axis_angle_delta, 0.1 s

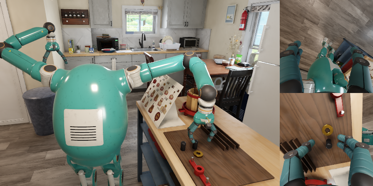R -226 -551 94, 1 0 -100, 3 100 0, 60, tips 0 -40 146, 12 37 147, -12 37 147. L 323 323 338, 0 -1 -100, 64 -77 0, 126, tips 0 75 145, 12 -74 147, -12 -74 147. Base. Camera -942 -246 605, 93 -2 -36, -2 -100 1

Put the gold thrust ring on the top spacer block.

right position: -1.0 0.3 -1.1; rotation: 0.03 0.02 -1.00 1.3; gripper: 5.5; thumb: 0.0 0.4 -0.1; index: 0.0 -0.3 0.0; middle: 0.0 -0.3 0.0
left position: 0.0 0.0 0.0; rotation: 1.00 -0.09 -0.03 0.1
